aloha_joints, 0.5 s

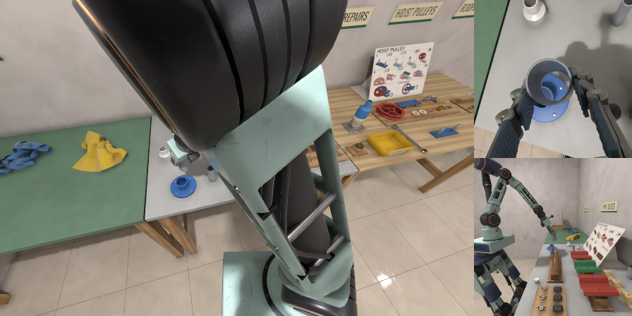R joints -71 22 -37 127 70 14 -66, 428 325 160, 38 32 -87, 64 -77 0, 46. Torso joints 361. Base. Camera -4 133 691, 63 -1 -78, -2 -100 0
[-1.240, 0.379, -0.637, 2.210, 1.217, 0.239, -1.144, 0.33, 0.361, 0.000, 0.000, 0.000]

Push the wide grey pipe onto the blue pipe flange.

[-1.122, 0.411, -0.401, 2.251, 1.706, 0.140, -1.629, 0.27, 0.361, 0.000, 0.000, 0.000]
